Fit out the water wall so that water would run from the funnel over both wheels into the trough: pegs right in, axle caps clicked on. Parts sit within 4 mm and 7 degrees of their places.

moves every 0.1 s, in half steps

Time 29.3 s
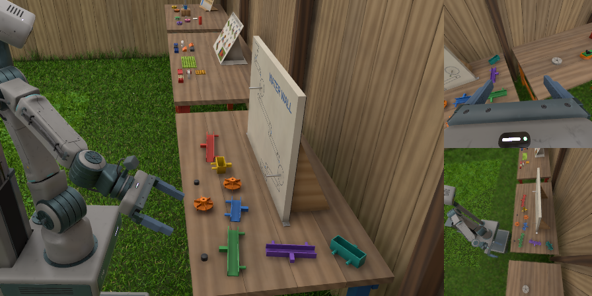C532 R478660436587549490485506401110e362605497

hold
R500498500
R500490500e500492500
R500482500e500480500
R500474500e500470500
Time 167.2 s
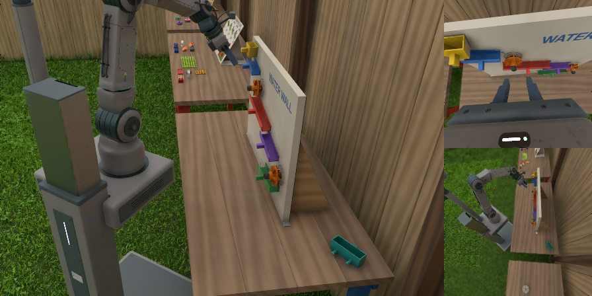C532 R519628615557582507513500401036e434553547

R496500393499500494500
R496500407
R498500425500502498500
R499502454500502498500
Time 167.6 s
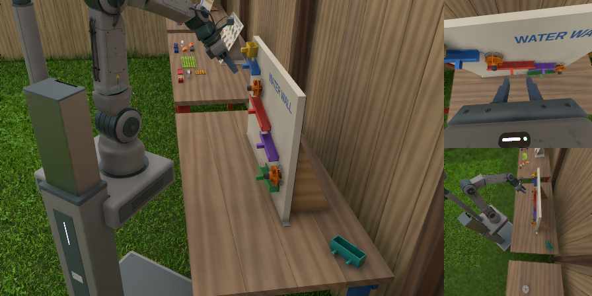C532 R518628597559580507513499401036e425552533

R499500476
R499500492
R500500498
hold
hold
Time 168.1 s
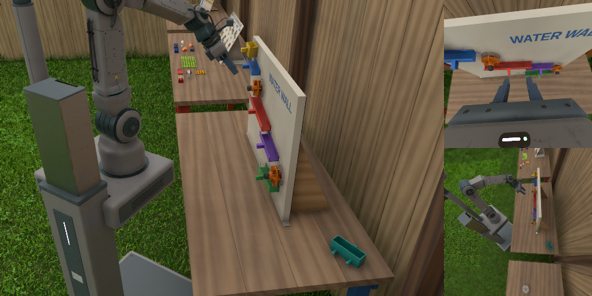C532 R518628595560580507513499401036e424552531

hold
B498500494
B496500484
B493500470
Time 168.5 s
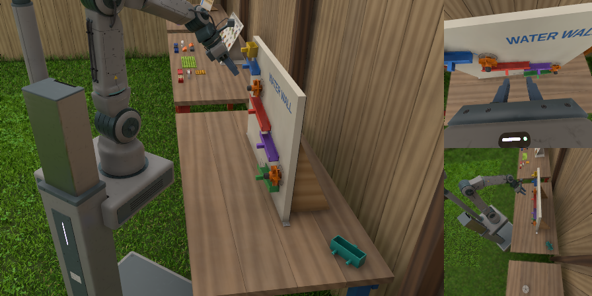C532 R519628593560580506511499401036e424552531

R502500498 B490500459
R502500498 B487501449
R500500496 B484501440
B482501433
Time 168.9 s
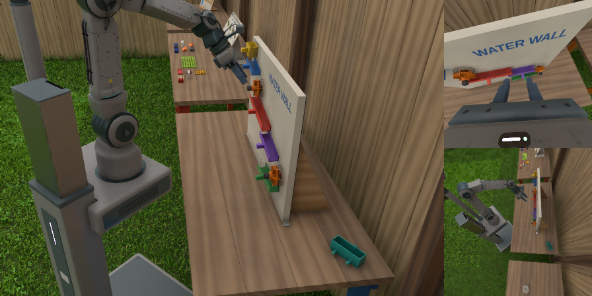C532 R526628569560580496494499400036e422552525

B481501428
B480501423
B479502420
R500498498 B479502419
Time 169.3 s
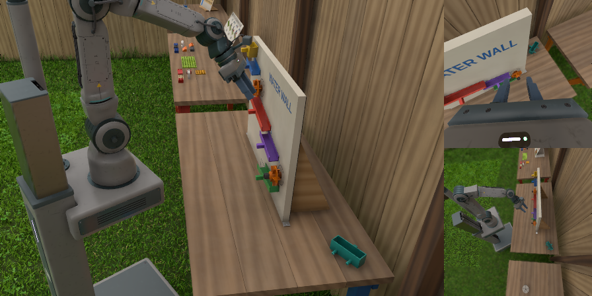C532 R529628541558580484475499403036e418552517

B479502420
B480502424
B481502428
B483501435
